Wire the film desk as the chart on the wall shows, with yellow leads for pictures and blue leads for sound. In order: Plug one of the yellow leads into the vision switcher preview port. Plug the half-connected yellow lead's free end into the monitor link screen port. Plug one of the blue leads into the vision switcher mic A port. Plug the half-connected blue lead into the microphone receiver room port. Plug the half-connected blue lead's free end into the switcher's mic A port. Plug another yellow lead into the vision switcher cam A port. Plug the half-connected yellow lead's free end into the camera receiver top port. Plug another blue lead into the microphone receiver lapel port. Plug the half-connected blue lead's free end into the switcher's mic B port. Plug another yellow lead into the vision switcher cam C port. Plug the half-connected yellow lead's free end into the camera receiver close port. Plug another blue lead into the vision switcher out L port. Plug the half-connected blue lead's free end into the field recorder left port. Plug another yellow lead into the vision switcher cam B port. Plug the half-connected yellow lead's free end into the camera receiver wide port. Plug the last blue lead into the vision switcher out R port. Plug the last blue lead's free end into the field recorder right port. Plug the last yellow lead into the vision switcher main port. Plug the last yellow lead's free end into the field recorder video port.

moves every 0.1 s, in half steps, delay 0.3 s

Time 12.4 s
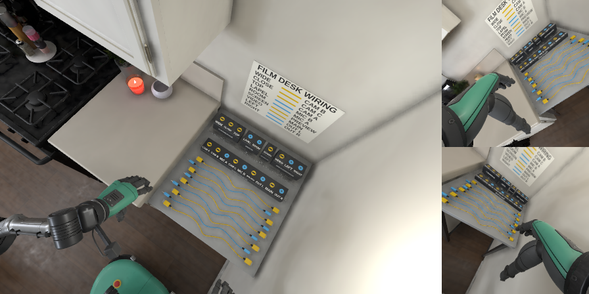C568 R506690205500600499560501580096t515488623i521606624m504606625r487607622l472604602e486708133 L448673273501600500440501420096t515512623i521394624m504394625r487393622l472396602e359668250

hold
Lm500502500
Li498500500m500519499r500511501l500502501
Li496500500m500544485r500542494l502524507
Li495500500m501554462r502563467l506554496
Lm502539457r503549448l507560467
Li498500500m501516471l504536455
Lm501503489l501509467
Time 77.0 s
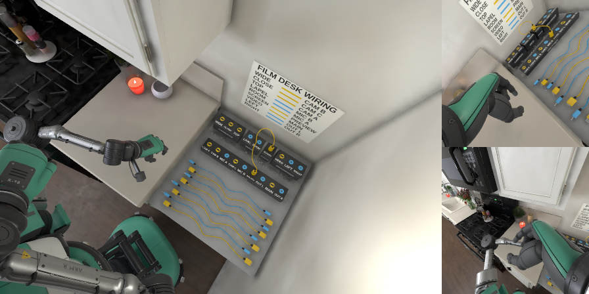C568 R410606282436574518527500596016t515525624i515568625m506544574r490540566l479539559e475638217 L455706321501600500423501436015t515474624i515432625m506457574r490460566l478461560e355677328

hold
hold
hold
R502506500e499512508 L502506500e506520502
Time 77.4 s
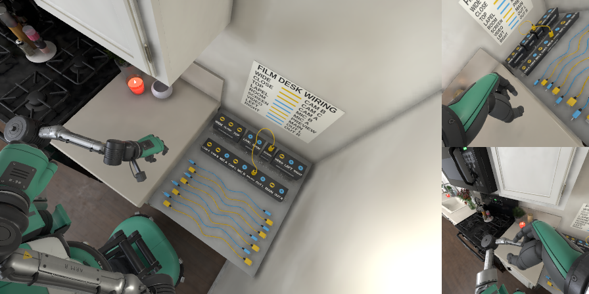C568 R409606282436575518527500596016t515525624i515568625m506544574r490540566l479539559e475638217 L455706321501600500423501436015t515474624i515432625m506457574r490460566l478461560e355677328

R504520502e498534522 L502522500e513554507
R505540506e499554532 L502544502500500502500e519586512
R505550506498500502500e501564534 L502554502e521596512
R504550504e499562530 L502552502e519592510
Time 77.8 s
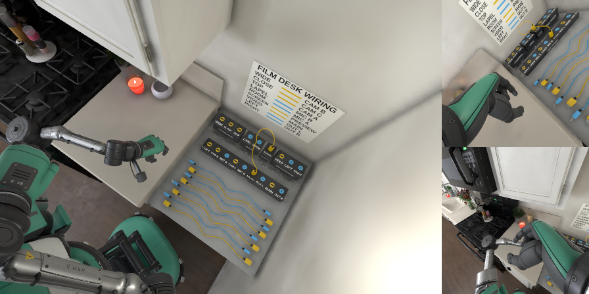C568 R410607282436574519528500596016t515525624i515568625m506544574r490540566l479539559e475639217 L455707321501600500423501436015t515474624i515432625m506457574r490460566l478461560e356679328

R498544498e496554526 L500542500500500500500e519586510
R493534493502500498500e490546521 L498532496e523586510
R491518491e485532517 L496514496e529576509
R493504493e485512509 L498500498500500498500e522548504
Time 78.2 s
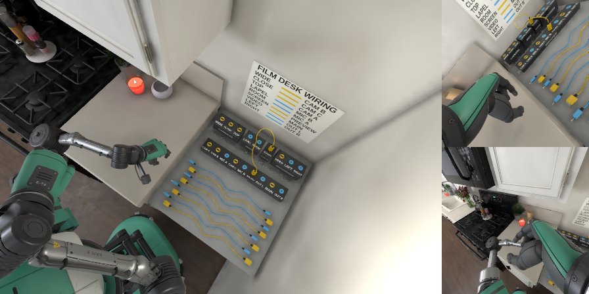C568 R411618283435574518528501596016t515525624i515568625m506544574r490540566l479539559e475652224 L456719321500600500423500436015t515474624i515432625m506457574r490460566l478461560e360697330

Re492502505
hold
hold
hold
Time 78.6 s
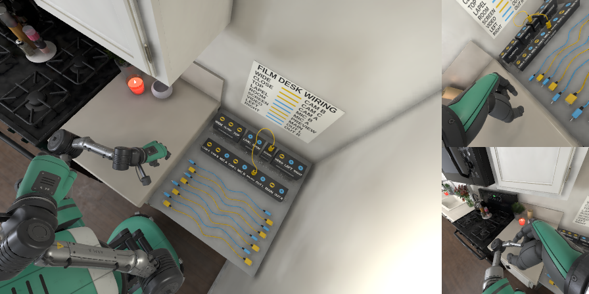C568 R410621282436574518528500596016t515525624i515568625m506544574r490540566l479539559e473659227 L455721321501600500423500436015t515474624i515432625m506457574r490460566l478461560e365712332

R510512505e517504493 L504490504495496494500
R517524507500502500500e531508489 L507476511487492485500
R527536512500504500500t500504499i500495499e546514484 L515462515482490480500
R533546515500504500500t500501500i499499500e556518477 L518452520480488478500
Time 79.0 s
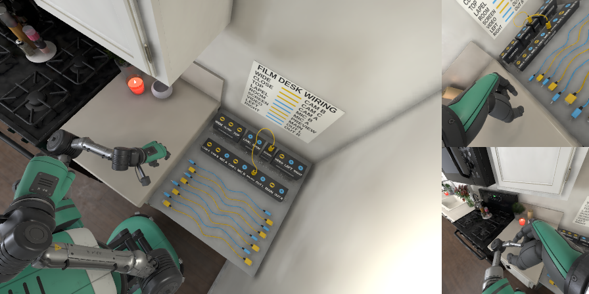C568 R409621282436574518528500596016t515525624i515568625m506544574r490540566l479539559e472659228 L455721321501600500423501436015t515474624i515432625m506457574r490460566l478461560e365712332

R544562522500506500500t500503499i500496499e567524468 L522448522478486476500
R552574526500506500500t500499501i500501501e572528458 L522450522478486476500
R560582529500506500500e568530456 L524450522478488476500
R562584529i500501500e561542463 L524448522478488476500
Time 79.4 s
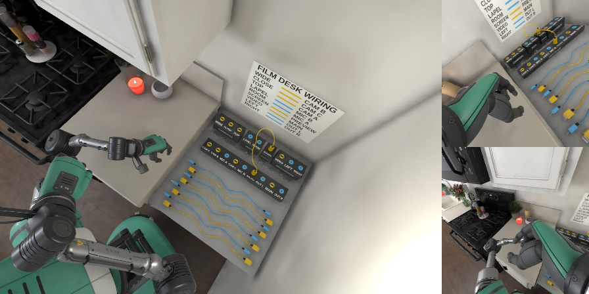C568 R415630285436574520530500595013t515527624i515566625m506544574r490540566l479539559e481661224 L459712324516598487429503430015t515474624i515432625m506457574r490460566l478461560e363711332

R564586531500504500500 L522450522478486476500
R564586531498506500500t500501500 L522450522478486476500
R562586531498506500500 L522454522478488476500
R562584531500506500500 L520458520480488476500
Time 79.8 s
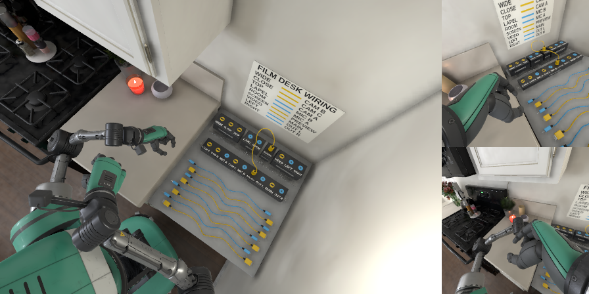C568 R428647291437574523534500594014t515526625i515566625m506544574r490540566l479539559e496669216 L465701328535590474436502423015t515474624i515432625m506457574r490460566l478461560e365711332

R563586533500506498500 L515468513485490483500
R564586531500506500500t500501500i500501500 L509480509491494489500
R562586531500506500500i499500500 L504488504495496494500
R562586531500506500500i500499500e520552476
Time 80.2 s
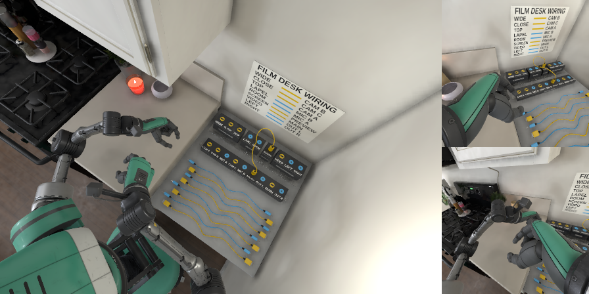C568 R441666299438574525538500593013t515527625i515566625m506544574r490540566l479539559e505682213 L470691332552578465444500417015t515474624i515432625m506457574r490460566l478461560e367712332

R562586531500506500500
R562586531500506500500 L500500498
R562586531500506498500
R560586531500506498500t500501500i500501500
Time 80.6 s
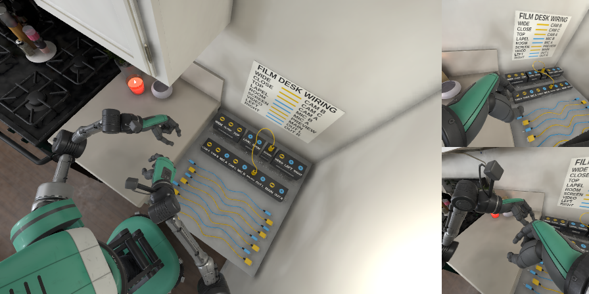C568 R453682305439574527541500591012t515528625i515566625m506544574r490540566l479539559e510695209 L471689333556575464446500416015t515474624i515432625m506457574r490460566l478461560e367712332

R560588531500506500500i500499500
R560588531500506500500
R558588529500506500500t500505499i500497499e499538486
R556586527502506500500t500501500i500499500e499534488
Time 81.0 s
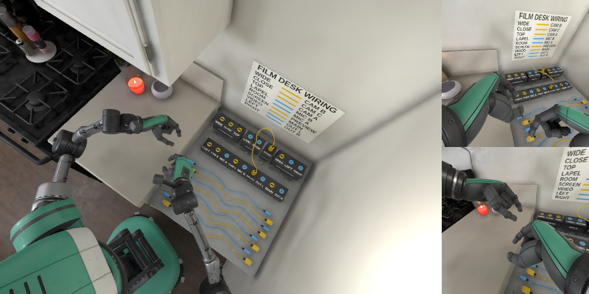C568 R467703313440575530545500589012t515528625i516566625m506544574r490540566l479539559e511706205 L471689333556575464446500416015t515474624i515432625m506457574r490460566l478461560e368712332

R550580524502506500500t500499500
R546576524500508500500
R540568521t500499500
R535562517500506500500i499500500
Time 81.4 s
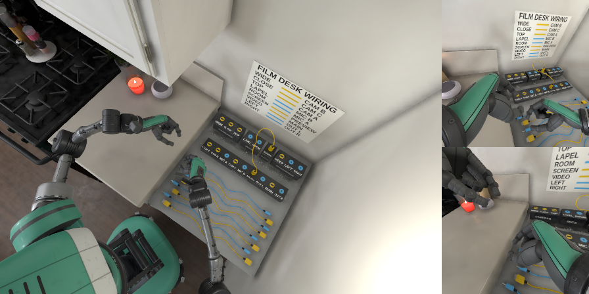C568 R480722319441574532548500588008t515531624i516564625m506544574r490540566l479539559e511714203 L471689333556575464446500416015t515474624i515432625m506457574r490460566l478461560e367712332

R527554514500506500500
R523548512500506500500
R517538509500506498500
R513532507
